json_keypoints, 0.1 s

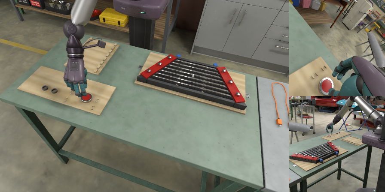R 694 18 930, 0 0 -100, 94 34 0, 28, tips 15 26 124, 24 68 125, 6 68 125, -10 41 66, -21 39 59. Base. Camera 1105 404 1525, -61 -18 -77, -33 94 4
{"arm": {"points": [694.2, 17.6, 1049.6, 671.8, 9.8, 929.6, 716.8, 26.1, 929.7], "thumb": [15.2, 25.5, 124.1], "index": [23.9, 68.5, 125.3], "middle": [6.3, 68.3, 125.0], "ring": [-9.7, 40.6, 65.6], "little": [-21.5, 39.3, 59.1]}, "base": [0.0, 0.0, 0.000]}

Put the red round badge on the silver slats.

{"arm": {"points": [694.3, 18.1, 1042.9, 656.7, 4.8, 922.8, 732.1, 32.1, 922.9], "thumb": [15.2, 8.9, 124.0], "index": [23.9, 83.9, 125.3], "middle": [6.2, 84.8, 125.0], "ring": [-9.7, 40.1, 65.2], "little": [-21.3, 39.4, 59.2]}}
